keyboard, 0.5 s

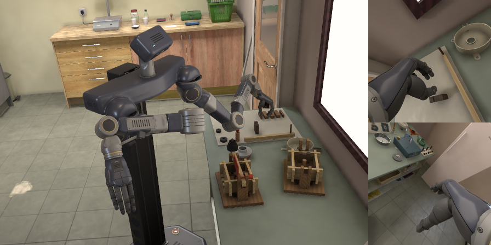R -234 757 912, 0 100 0, 34 0 -94, 96, tips 15 -12 123, 21 106 124, 4 106 125, -13 107 122, -28 104 102. L 404 984 1863, -7 100 -6, -98 -8 -19, 25, tips 15 -27 124, 24 -67 126, 6 -67 126, -10 -40 66, -21 -39 59. Base. Camera 1908, -3 48 88, 100 7 0

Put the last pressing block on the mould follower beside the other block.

L> a37 f43 w28 i3 e10 l4
